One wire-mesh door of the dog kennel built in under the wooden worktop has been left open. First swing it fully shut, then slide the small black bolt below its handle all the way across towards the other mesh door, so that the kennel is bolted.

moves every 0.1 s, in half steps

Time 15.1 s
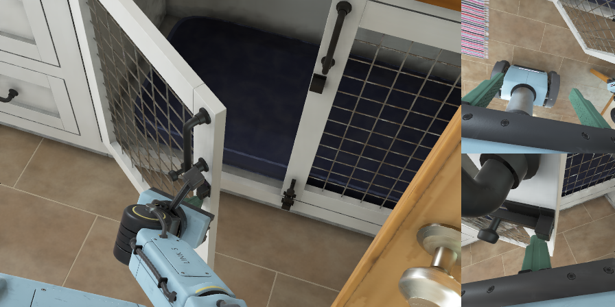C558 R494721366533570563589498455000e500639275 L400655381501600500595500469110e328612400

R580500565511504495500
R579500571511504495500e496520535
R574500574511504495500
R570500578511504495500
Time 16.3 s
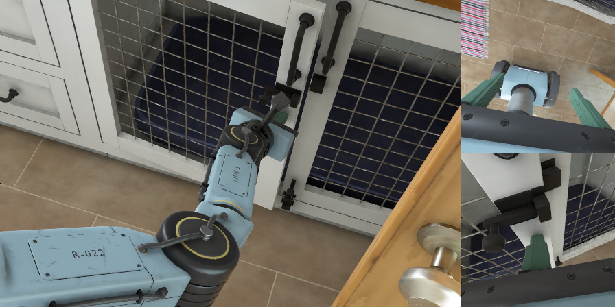C558 R532721413545551573585500448000e489657310 L400655381500600500595500469110e328612400

R516500543505502496500
R512498536
R509500526502502499500
R507500520
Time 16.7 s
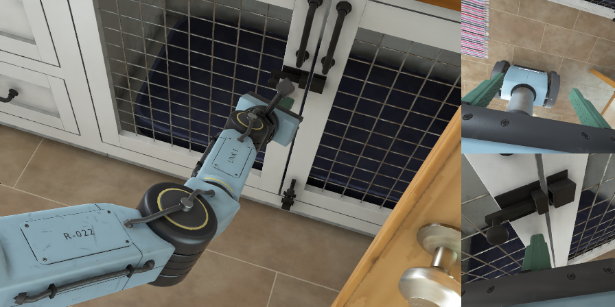C558 R535721421547548574585500447000e483659320 L400655381501600500595500469110e328612400

R503502510502500499500
hold
hold
hold
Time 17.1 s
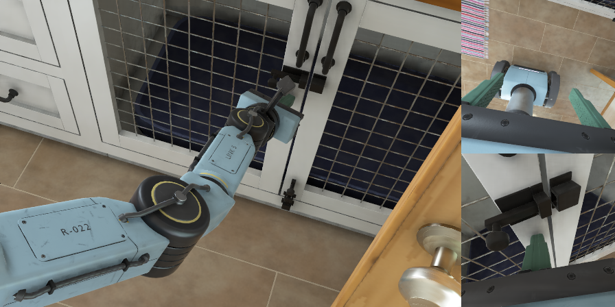C558 R535721422547548574585500447000e481659322 L400655381501600500595500469110e328612400

R484498492
R465494483
R449484488
R440474502
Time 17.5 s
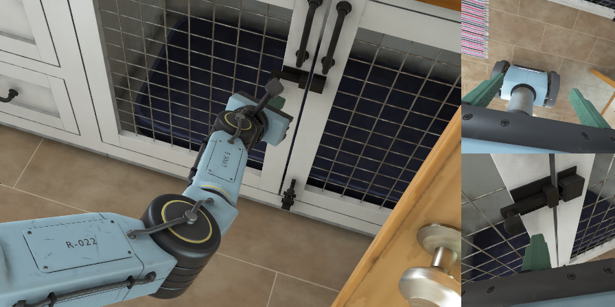C558 R529719420547548574585500447000e485659315 L400655381501600500595500469110e328612400

R441462514e518484487
R450454517e516478495
R471452514e516476498
R487458509
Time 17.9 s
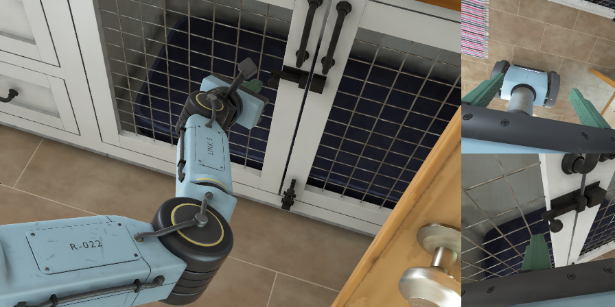C558 R518710423547548574585500447000e489655313 L400655381501600500595500469110e328612400

R498474504
hold
hold
hold
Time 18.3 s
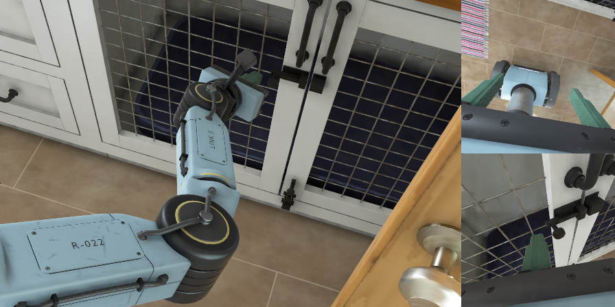C558 R518707423547548574585500447000e490654312 L400655381501600500595500469110e328612400

R512500496
R524498492
R535498490
R536500488
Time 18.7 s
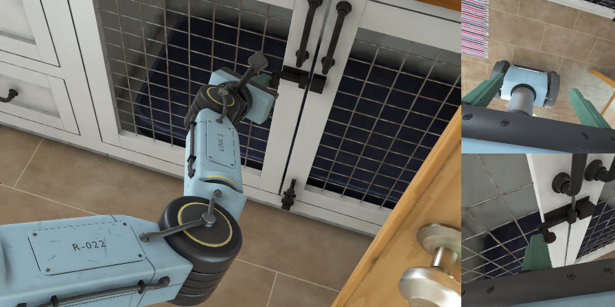C558 R523706421547548574585500447000e491653312 L400655381501600500595500469110e328612400

R536500488
R535500490
R527500490
R521500492
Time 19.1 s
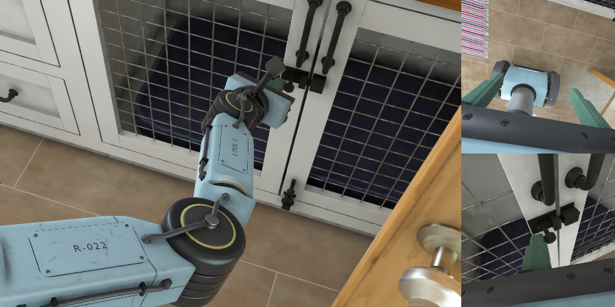C558 R529707419547548574585500447000e492652310 L400655381501600500595500469110e328612400

R514500495
R512500496
hold
hold
hold
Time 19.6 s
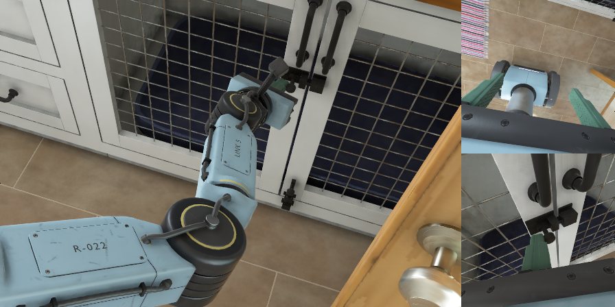C558 R530707419546548575585500448000e492652310 L400655381501600500595500469110e328612400

R481498491500502500540
R453496483500502500540
R437492462500502500540e515496457
R428486446500500500540
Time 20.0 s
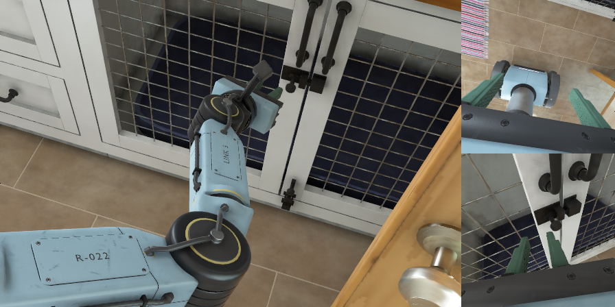C558 R522705415547548575585500447037e494652305 L400655381501600500595500469110e328612400

R430486435500500500540
R438486429500500500540
R451486437500500500540
R464488452500500500530
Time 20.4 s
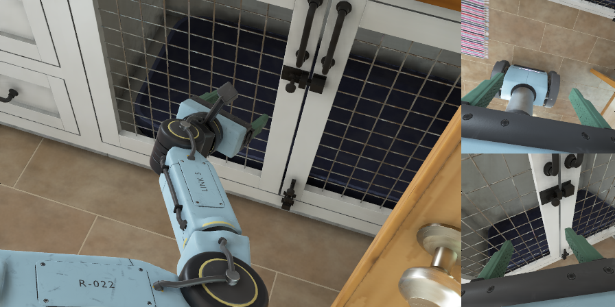C558 R509702401547548574585500447094e497649292 L400655381501600500595500469110e328612400

R480494473
hold
hold
hold
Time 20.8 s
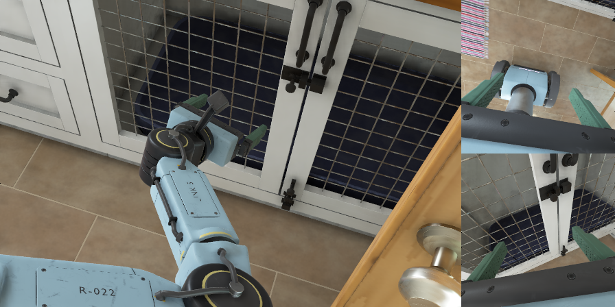C558 R506701397547548574585500447110e498648289 L400655381501600500595500469110e328612400

hold
hold
hold
hold
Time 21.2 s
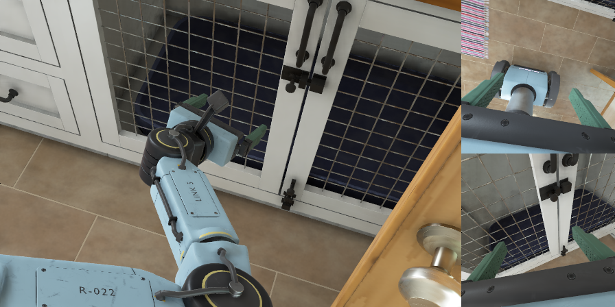C558 R506701397547548574585500447110e498648289 L400655381501600500595500469110e328612400

hold
hold
hold
hold
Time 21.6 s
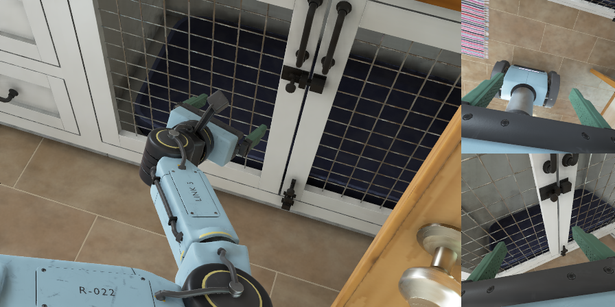C558 R506701397547548574585500447110e498648289 L400655381501600500595500469110e328612400

done
